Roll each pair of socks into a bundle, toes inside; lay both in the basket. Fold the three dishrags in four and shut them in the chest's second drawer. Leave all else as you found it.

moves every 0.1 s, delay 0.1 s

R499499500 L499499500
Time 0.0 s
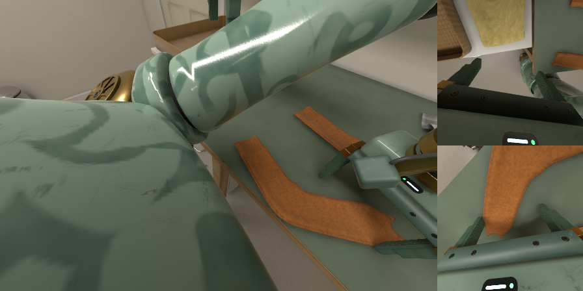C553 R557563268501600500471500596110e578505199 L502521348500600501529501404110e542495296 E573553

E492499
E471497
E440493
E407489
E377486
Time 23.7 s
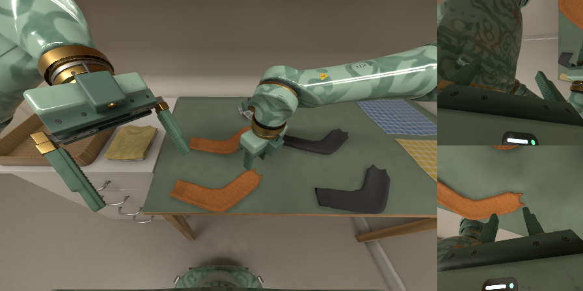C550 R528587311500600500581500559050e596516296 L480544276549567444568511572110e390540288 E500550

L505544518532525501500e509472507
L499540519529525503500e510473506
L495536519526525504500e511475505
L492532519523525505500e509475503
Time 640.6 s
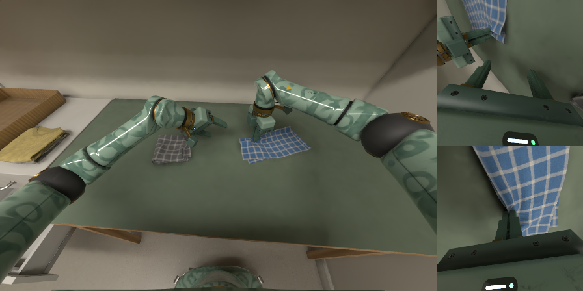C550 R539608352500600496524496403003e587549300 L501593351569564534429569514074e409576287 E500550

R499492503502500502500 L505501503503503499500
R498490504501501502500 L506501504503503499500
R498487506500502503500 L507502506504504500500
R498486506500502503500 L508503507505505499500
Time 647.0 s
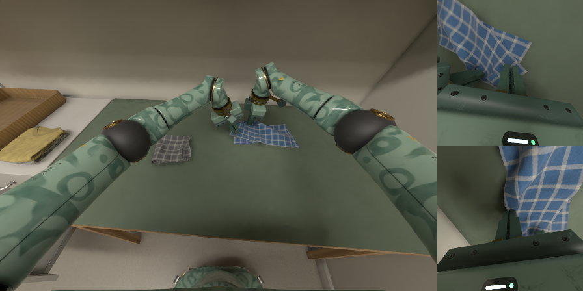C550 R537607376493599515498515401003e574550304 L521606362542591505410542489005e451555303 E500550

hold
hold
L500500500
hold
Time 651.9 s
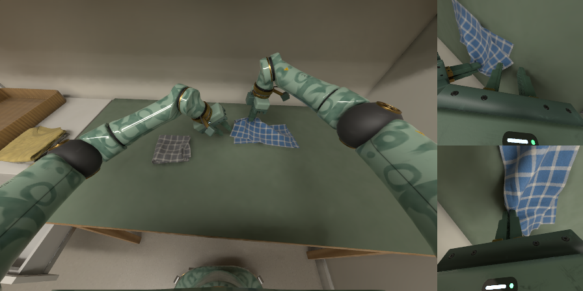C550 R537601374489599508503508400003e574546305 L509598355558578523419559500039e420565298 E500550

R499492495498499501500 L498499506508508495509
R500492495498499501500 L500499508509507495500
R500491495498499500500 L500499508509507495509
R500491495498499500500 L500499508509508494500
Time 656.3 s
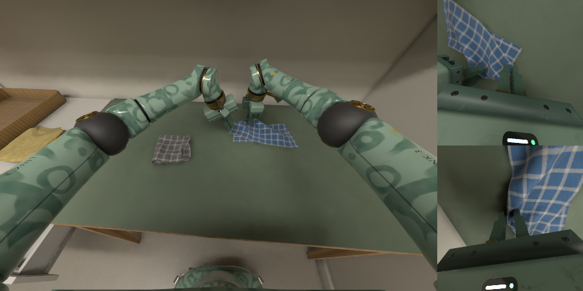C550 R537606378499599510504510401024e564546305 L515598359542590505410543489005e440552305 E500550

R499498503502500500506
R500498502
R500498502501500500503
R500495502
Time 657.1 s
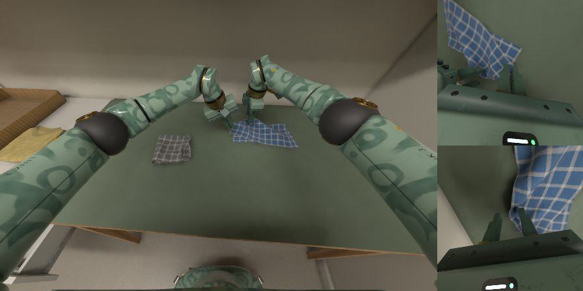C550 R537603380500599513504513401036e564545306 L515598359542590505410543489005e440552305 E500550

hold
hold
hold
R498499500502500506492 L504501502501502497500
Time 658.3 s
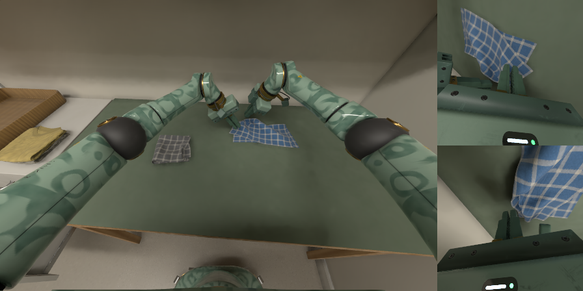C550 R533600381464589526499527404003e581553301 L522601364559580498420559503005e449554304 E500550

R499505500501500504500 L502504501
R499507499 L499505500
R499507499 L499505499500499500500
R500508499 L500505499
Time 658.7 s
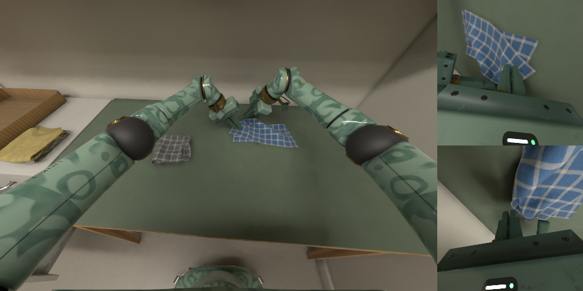C550 R532602382458587527498529404003e583556300 L523603365561579497421561505005e455553303 E500550

R500508499 L500505499
R500507500 L500505499
R500506500 L500504500
R500504500 L500502500
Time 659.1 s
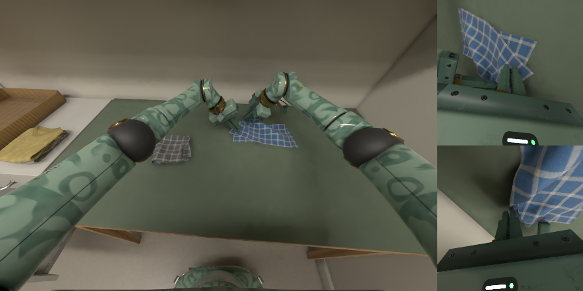C550 R532606382458587527498529404003e582558300 L523605365561579497421561504005e455555303 E500550

R500501499
hold
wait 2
R500500500
R499500500 L500500499
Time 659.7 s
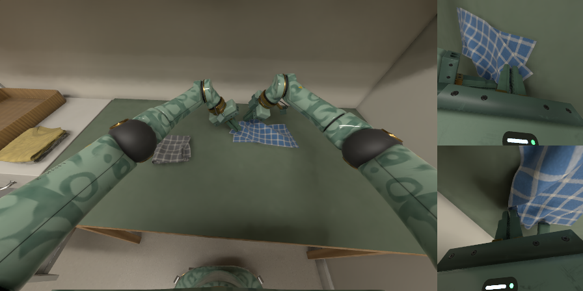C550 R532607382458587527498529404003e582559300 L523606365561579497421561504005e455555303 E500550

R499501500 L501501499
R499501500
R499501500 L501500500
R499501500 L501500500
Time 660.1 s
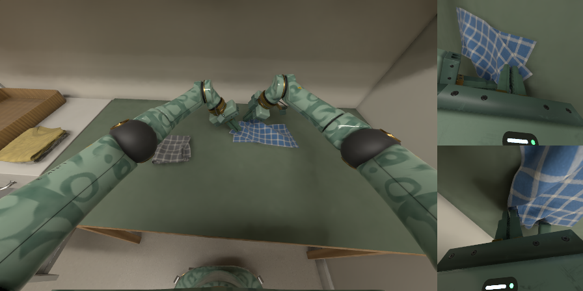C550 R532607382458587527498529404003e581559300 L524606365561579497421561504005e456555302 E500550

R499501500 L502501499
R499501500
R499501500 L501501497500499500500
R499501500 L500500495500497500500
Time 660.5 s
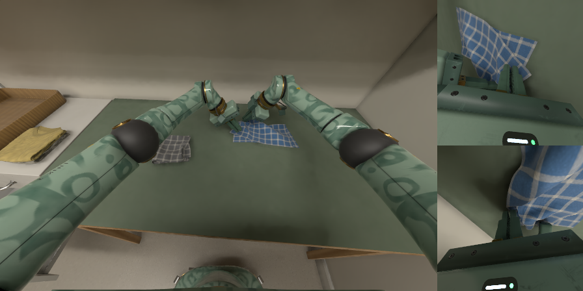C550 R532608382458587527498529404003e581559300 L524606365561579497421561504005e457554302 E500550

R499501500 L500500494500496500500
L500501493500496500500
R499501500 L501501493499496500500
L500501494499496500500
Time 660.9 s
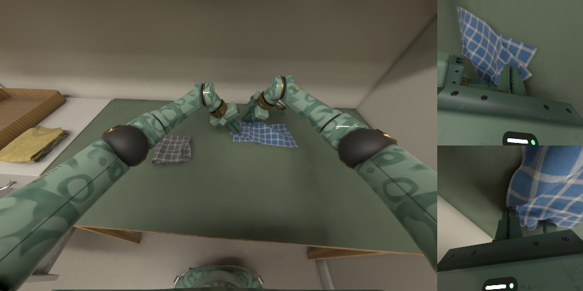C550 R531608382458587527498529404003e580559300 L524606363561579501421561500005e450558302 E500550

R499502500 L500500493500496500500
L500501494500496500500
L501501494500497500500
R500501500 L501501494499497500500
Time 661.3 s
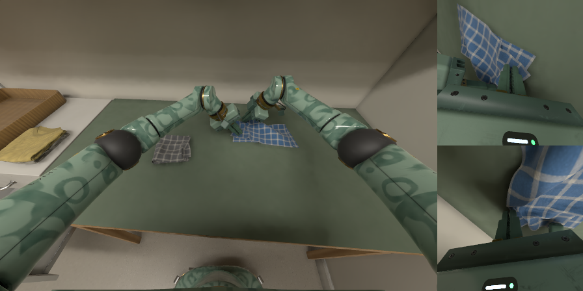C550 R531609382458587527498529404003e580559300 L524606360561579504421562496005e444561302 E500550

L501501494499496500500
L500501494499496500500
L500501493500496500500
L501501493500496500500
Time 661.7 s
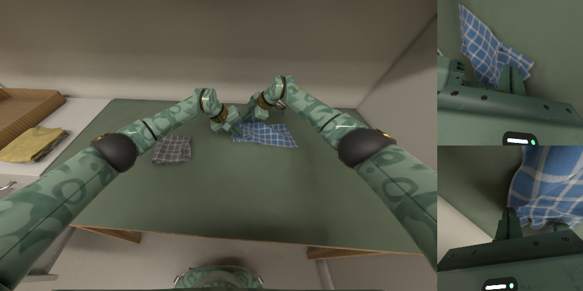C550 R531609382458587527498529404003e580559300 L525606358561579507422562491005e441563301 E500550

L501502494499496500500
L501502494499497500500
L500502493500497500500
R499502500 L500502493500496501500
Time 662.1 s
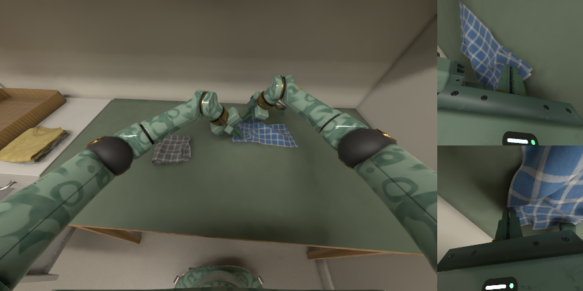C550 R531609382458587527498529404003e580559300 L525606356561578511423562487004e438565301 E500550

L500502493499496501500
R500501500 L501502494499496500500
L501502494499496500500
L500502494499497500500
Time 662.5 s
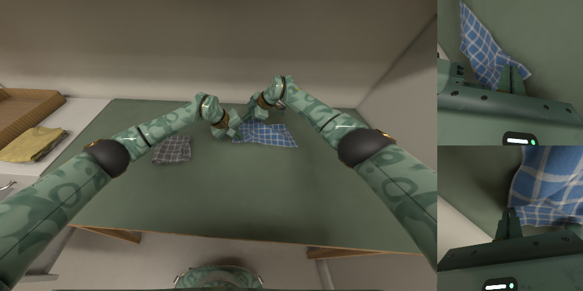C550 R531609382458587527498529404003e580559300 L525606354560578515424562482004e435567300 E500550

R500501500 L500503495
hold
L501503498499500501500
hold
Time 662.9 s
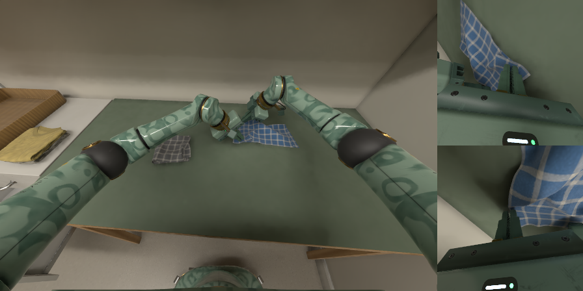C550 R531609382458587527498529404003e580559300 L525606353560578516424562481004e434568299 E500550

hold
R500496500 L500500498
R500492500 L500497498
R500488500 L501494498
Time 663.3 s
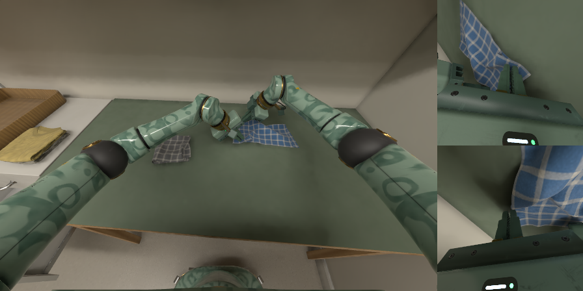C550 R531608382458587527498529404003e580559300 L525606352560579516424562480005e434567299 E500550

R500487499 L501492499
R500487499 L500491500
R502488498500500499510 L499491500501501500511
R511490492496502495500 L494490500505505499500
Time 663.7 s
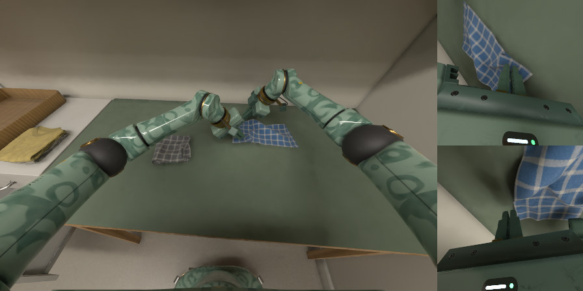C550 R531603382458587527497529404003e581557300 L525603352560579515424562480006e434566300 E500550

R521493486492503491509 L488489500509509497511
R526494483490503488500 L484489501511511496500
R526494482489503488509 L484489501511512497512
R527494482489504488500 L485489501511512497500
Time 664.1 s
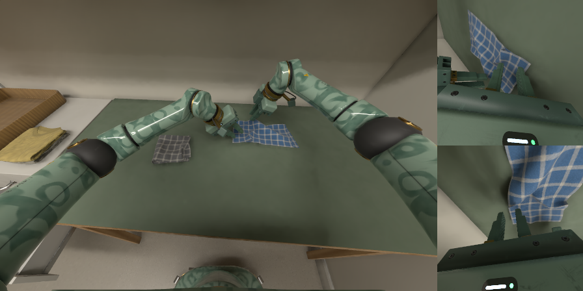C550 R540600377471594519497519402031e585552301 L520599353565574517425566498038e428566299 E500550

R527494482489504488509 L485488501511512497511
R527494481489504487500 L485488500510512497500
R525493483490503488500 L485489501510512497500
R516495489493502493500 L491493500506507498500
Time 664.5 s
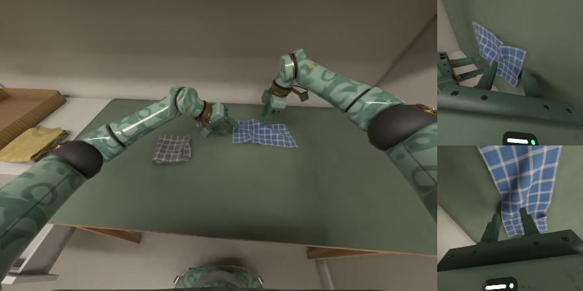C550 R551597369489599506493505400040e588545301 L514594353570569516429567521050e421566298 E500550

hold
R500500498499500499500 L500500499500500500500
hold
hold
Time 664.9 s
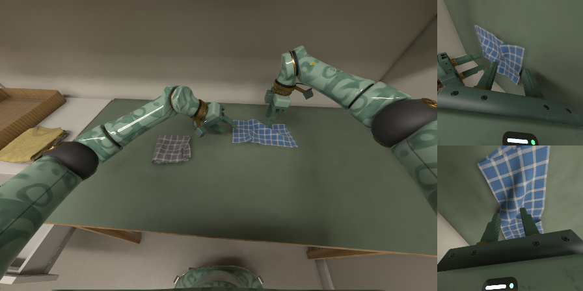C550 R553596368493600501492500400040e587542301 L512593353572568516431567527050e418566297 E500550

hold
B501500503
B504499510
B509499519
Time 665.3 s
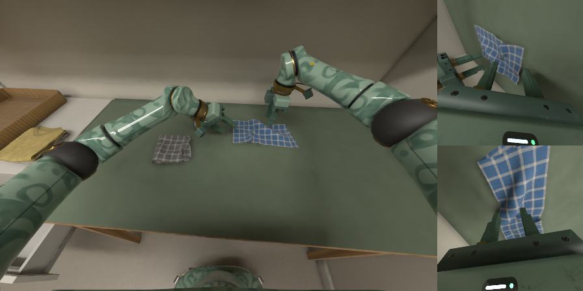C550 R553596368493600501492501400040e588542301 L512593353572568516431567527050e418566297 E500550

B513498527
B514498530
B513498529
B511499523
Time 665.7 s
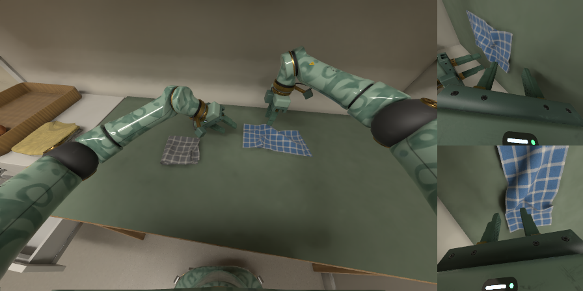C550 R553597367493600501492500400040e588542299 L512594353572568516431567527050e419566297 E500550

B507499515
hold
hold
hold
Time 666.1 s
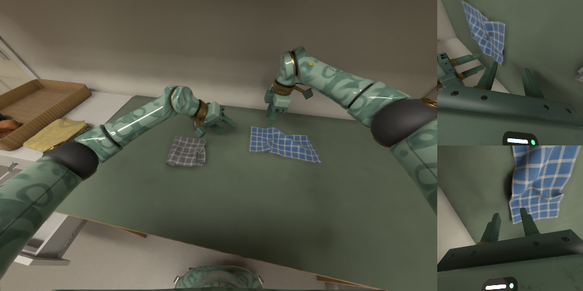C550 R553596367493600501492500400040e587542301 L512593353572568516431567527050e418566297 E500550

hold
R500500500
hold
hold
R496504499499501499500
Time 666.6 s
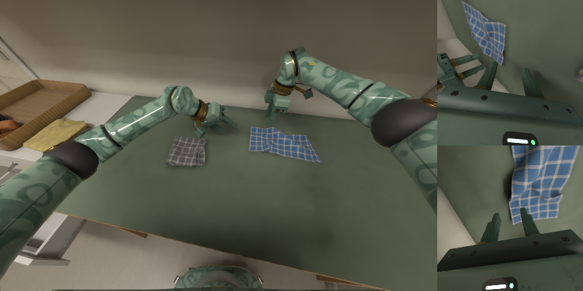C550 R553596368493600501492500400040e587542301 L513593353572568516431567527050e418566297 E500550

R492509498498502498500
R490511498497502497500
R490511498497502497497
R490511498497502497500
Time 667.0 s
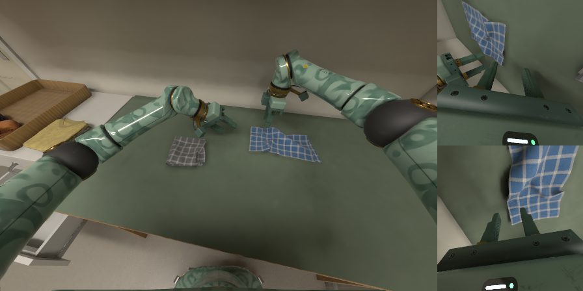C550 R551599367495600499490498401040e584543302 L513593353572568516431567527050e418566297 E500550

R491511498497502497500
R495510499
R498508499
R500507499
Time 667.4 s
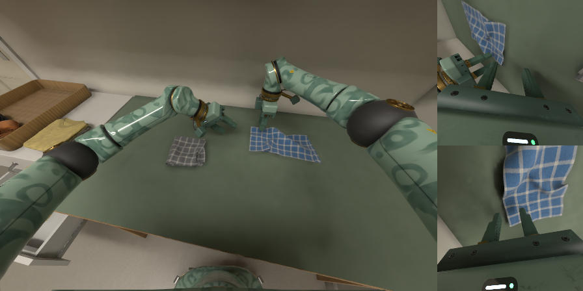C550 R548604367499600495487495401037e578545304 L513593353572568516431567527050e418566297 E500550

R500507499
R500508500
R500507500
R500504499
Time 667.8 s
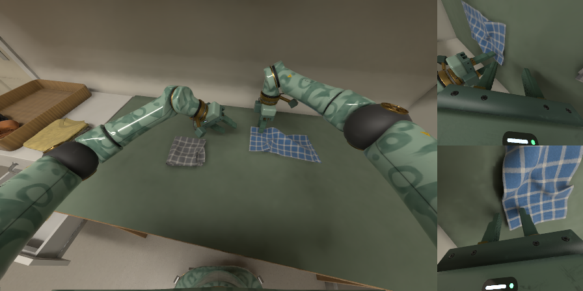C550 R547608367499600495487495401037e577547304 L513593353572568516431567527050e418566297 E500550

hold
hold
R500499500
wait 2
R500500499
R500501499
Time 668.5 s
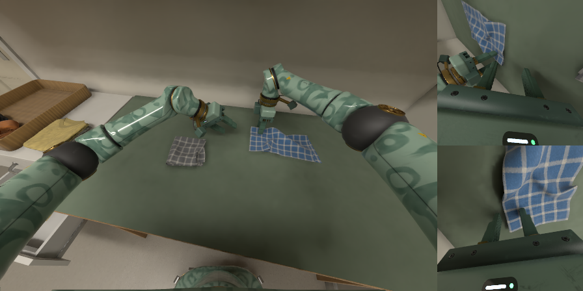C550 R547609367499600495487495401037e577547304 L513593353572568516431567527050e418566297 E500550

R500502499
R500502500
R500502500
R500502499
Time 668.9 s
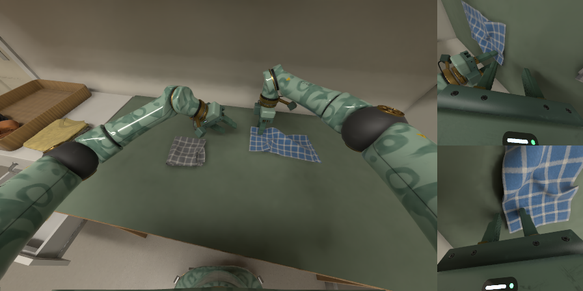C550 R547610367499600495487495401037e577548304 L513593353572568516431567527050e418566297 E500550

R500503499
hold
hold
R500503499499500500496
hold
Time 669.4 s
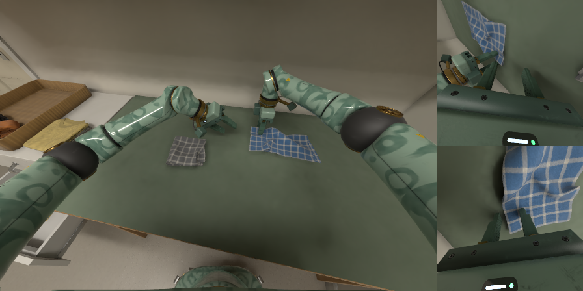C550 R547610367499600495487495401037e577548304 L513593353572568516431567527050e418566297 E500550

R500502498499500500492
hold
R499502497500500500494
R499502496
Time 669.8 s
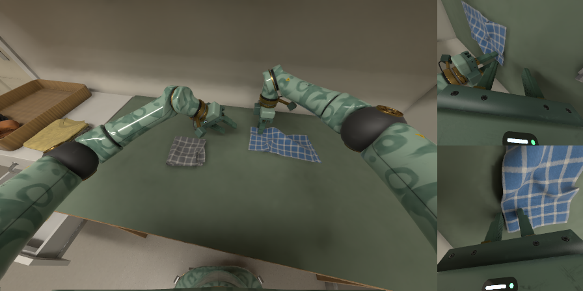C550 R547610367500600495487495401029e577548304 L513594353572568516431567527050e418566297 E500550

R500502496500500500495
hold
R500502497499500500495
hold
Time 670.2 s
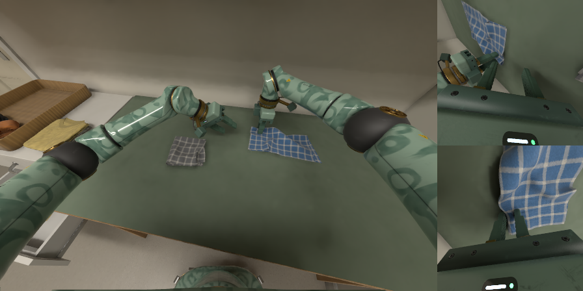C550 R547610366500600496487496401018e578548303 L513593353572568516431567527050e418566297 E500550

R500502498500500500497
R500502497
R500503497500500500495
R500502497
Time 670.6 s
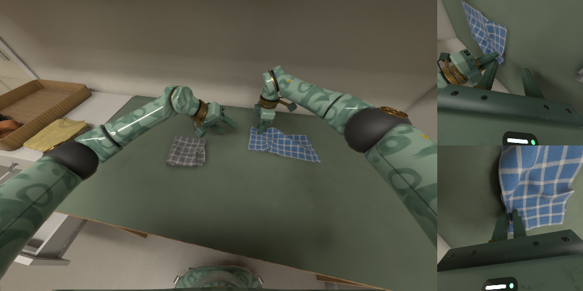C550 R547610365500600495487495401011e579548303 L513593353572568516431567527050e418566297 E500550

R500502497499500500495
R500503497499500500495
R500502497500500500495
hold
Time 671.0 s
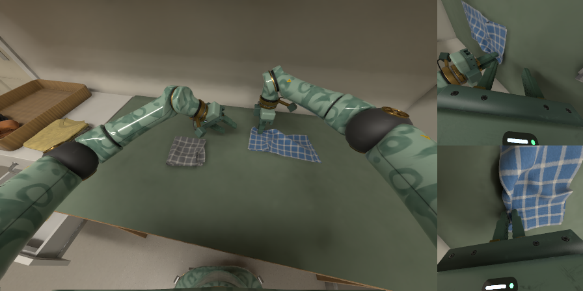C550 R547610365500600495487495401009e579548303 L513593353572568516431567527050e418566297 E500550

hold
R500503498
hold
R500502498
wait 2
R500501498
R500500498
hold
R500498499 L500499500500500500503
R500496499 L502500501501501500500
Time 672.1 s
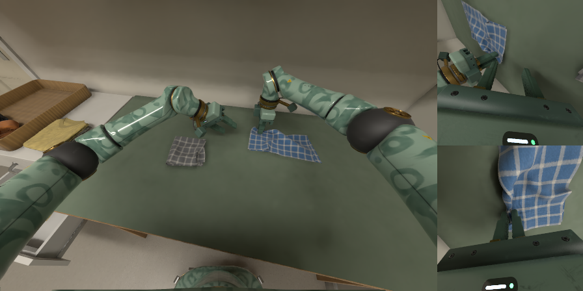C550 R547610365500600495487495401008e580548303 L513593353572568516431567527050e418566297 E500550

R500493499501500501500 L504501502502501499504
R500492499502500501500 L505501502503501498500
R500491499503500501500 L505501502503502498506
R500491500 L505501503502502499500
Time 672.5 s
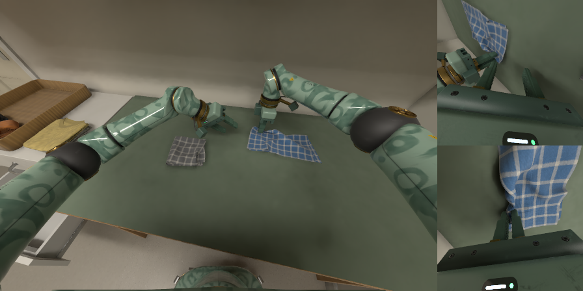C550 R547608364499600496487496401008e581547303 L514594354573566516432568529054e419566297 E500550

R501491500502500501500 L506501503502502499504
R500491499502500502500 L508501504503502498500
R500489499501500503500 L509502506505502498504
R500488499500500504500 L510502506505503498500
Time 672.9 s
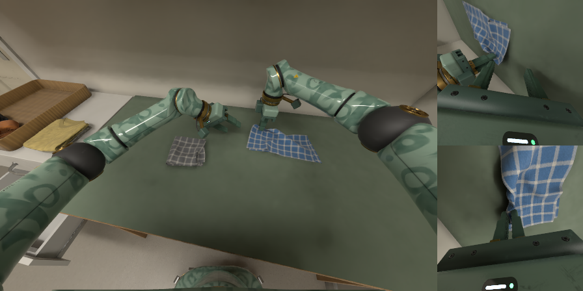C550 R547604364497600500487499401008e584546302 L516595356575564516435568534060e422567297 E500550

R500488499500500504500 L510503506505503498504
R500489498500500504500 L510502507505503497500
R500488498501500504500 L510502506505503497503
R500488498501500504500 L508502506504503498500
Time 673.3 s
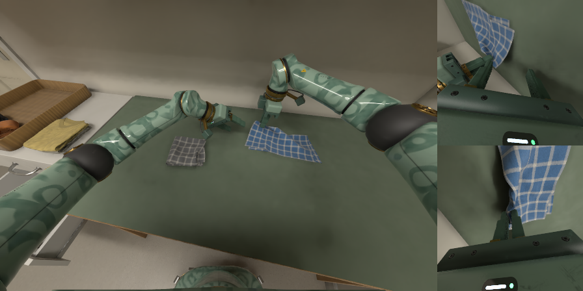C550 R547600364492600500487499401008e587545301 L521596359578560517439567541068e426568298 E500550

R500489499500500505500 L508502505504502498503
R500489499500500505500 L507502504504502498500
R500489498501500504500 L507502503504502498500
R499493498501500503500 L504500503
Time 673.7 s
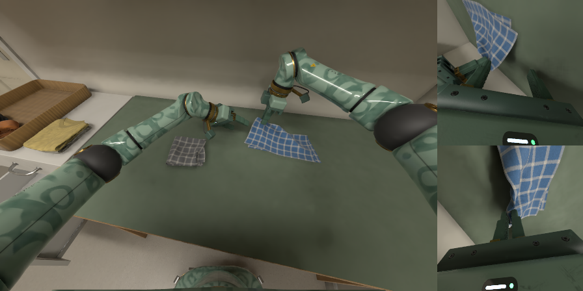C550 R547595364485599501487499401008e590544300 L524597361580557517443567548074e430570298 E500550

R500497499
hold
hold
R500499500
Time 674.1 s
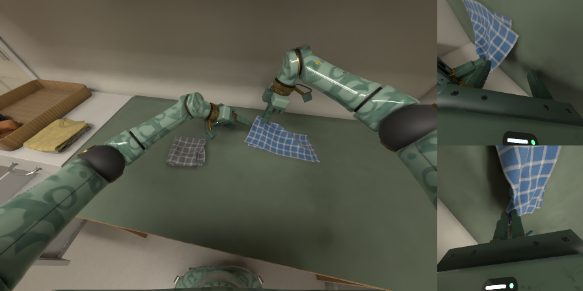C550 R547593364482598502487499401008e592544300 L525597362581556518444566549074e432570298 E500550

R500499501 L502500500499500499500
R500499503501499500500 L504501502498501499500
R500499504502499500500 L505501502498501499497
R501499504502499500500 L505500503499501499500
R500499504 L505500502499501499500
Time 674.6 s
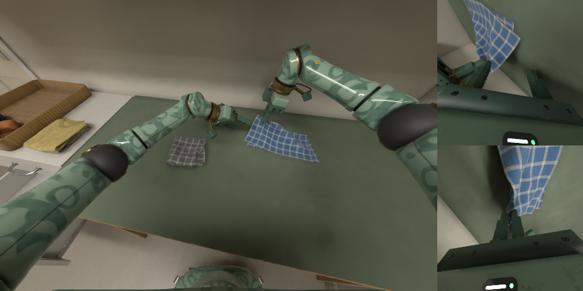C550 R547593365482598503488500401008e591544300 L527597363582555516445568549073e434569298 E500550

R500499504502499500500 L505500503498501499500
R500499504 L505501503
R501499503502499500500 L505500502498500499500
R500499504 L505500502498501499500
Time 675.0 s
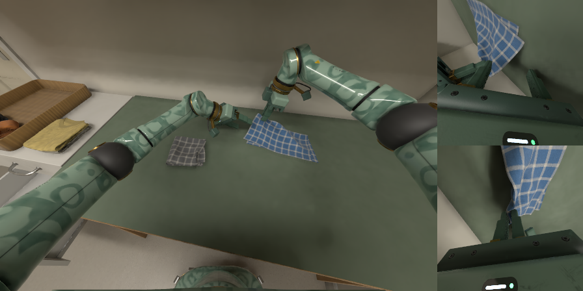C550 R547593367482598504489503401008e590543300 L529598364583554513447570548071e438568299 E500550

R500500503501499500500 L505500502
R500501503501498500500 L506500501499500499500
R501501503502498500500 L506499500499500499497
R501501503 L506499499
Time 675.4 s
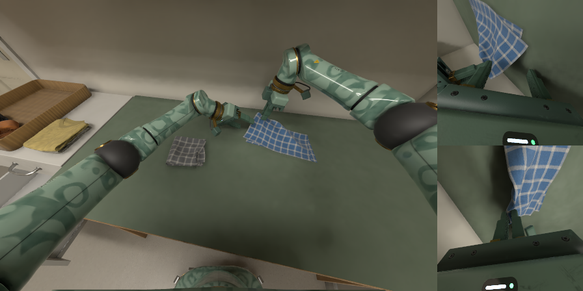C550 R547593368482598506491504400008e589543300 L531598365584554511448572546071e442567299 E500550

R501501502502499500500 L505499500
R500501502 L506500500499500499500
R500501503501498500500 L506500500
R500501503501498500500 L506500500499501499500
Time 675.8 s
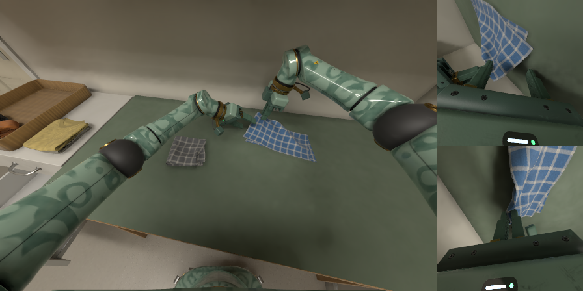C550 R548594370482598508493506400008e589544301 L534598365584553510449573546068e445567300 E500550

R500501502502498500500 L506499500
R500501502 L506499500
R501501502501499500500 L506499500499500500500
R500500502501499500500 L504499500
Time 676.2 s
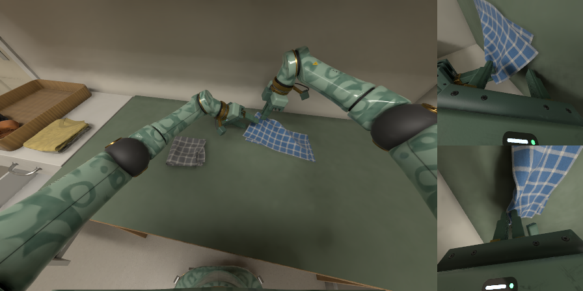C550 R548595371482598509495508400008e588544301 L536598365585552509450574545068e448566300 E500550

hold
hold
hold
hold
R500499499500500501500 L500500500501500499504
